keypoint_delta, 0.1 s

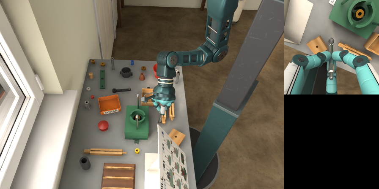R 108 834 593, 0 100 0, 6 0 100, 4, tips 0 -10 152, 8 5 152, -9 5 152. Base. Camera 1042, 2 78 63, 100 -3 0

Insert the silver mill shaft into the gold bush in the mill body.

R478490508496500506502500496t500514492i482489487m519489487 B500500500
